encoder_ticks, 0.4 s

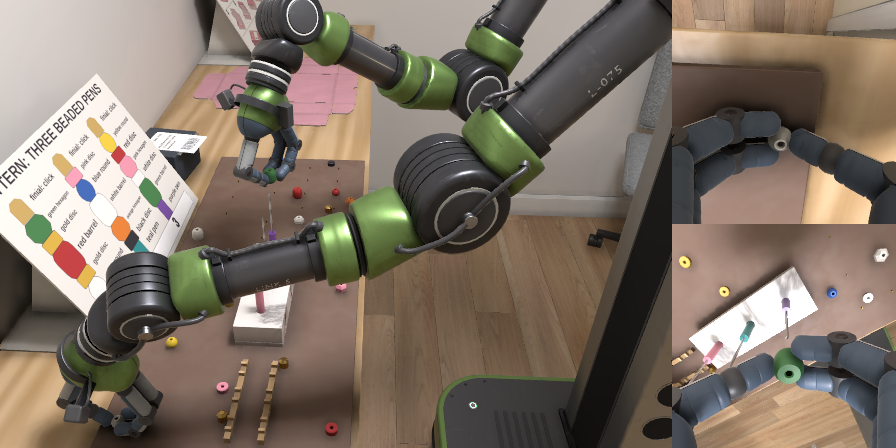R joints -27 26 96 22 -87 150, 571 71 195, 0 0 -100, -47 -89 0, 10, tips 0 -14 129, 12 13 131, -12 14 131. L joints 16 38 44 17 -43 153, 732 378 13, 2 0 -100, 100 -5 2, 5, tips 0 11 129, 12 -11 131, -12 -10 130. Torso joints 650. Base. Camera 423 858 666, 5 -82 -57, -100 -6 0
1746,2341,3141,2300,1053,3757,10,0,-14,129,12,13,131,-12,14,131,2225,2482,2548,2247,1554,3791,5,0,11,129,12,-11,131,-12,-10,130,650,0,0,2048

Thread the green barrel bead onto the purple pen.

1750,2328,3109,2303,1093,3736,7,0,-12,129,12,11,130,-12,12,130,2225,2482,2547,2247,1554,3790,0,0,8,127,12,-8,129,-12,-7,129,650,0,0,2048
